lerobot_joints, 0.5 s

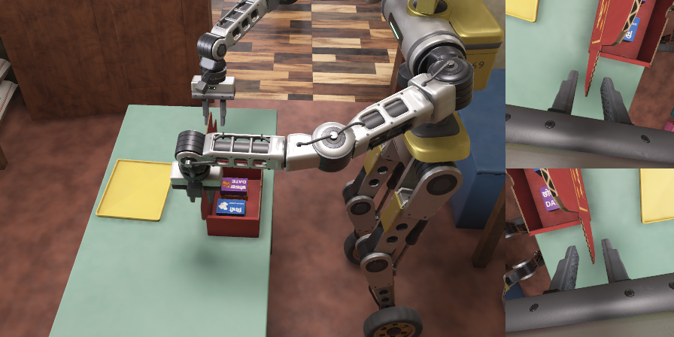R joints 90 11 -105 59 106 -67 -38, 560 -21 189, 3 23 -97, 99 -14 0, 32. L joints 77 25 -68 37 83 -90 -89, 601 257 188, -4 -22 -97, -99 15 0, 32. Torso joints 463. Base. Camera 542 1165 1190, -5 -70 -71, -100 8 -1
{"right_j1.pos": 90.2, "right_j2.pos": 10.9, "right_j3.pos": -105.0, "right_j4.pos": 58.6, "right_j5.pos": 106.3, "right_j6.pos": -66.8, "right_j7.pos": -37.6, "right_grip.pos": 29, "left_j1.pos": 76.5, "left_j2.pos": 25.4, "left_j3.pos": -68.1, "left_j4.pos": 37.5, "left_j5.pos": 83.0, "left_j6.pos": -89.7, "left_j7.pos": -88.7, "left_grip.pos": 29, "t1.pos": 462.8, "forward.pos": 0.0, "left.pos": 0.0, "turn_left.pos": 0.0}

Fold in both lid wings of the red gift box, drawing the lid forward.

{"right_j1.pos": 88.9, "right_j2.pos": 10.7, "right_j3.pos": -105.1, "right_j4.pos": 58.1, "right_j5.pos": 105.6, "right_j6.pos": -65.8, "right_j7.pos": -37.9, "right_grip.pos": 29, "left_j1.pos": 75.5, "left_j2.pos": 24.9, "left_j3.pos": -68.0, "left_j4.pos": 36.5, "left_j5.pos": 82.7, "left_j6.pos": -88.5, "left_j7.pos": -89.4, "left_grip.pos": 29, "t1.pos": 462.9, "forward.pos": 0.2, "left.pos": 0.0, "turn_left.pos": 0.0}
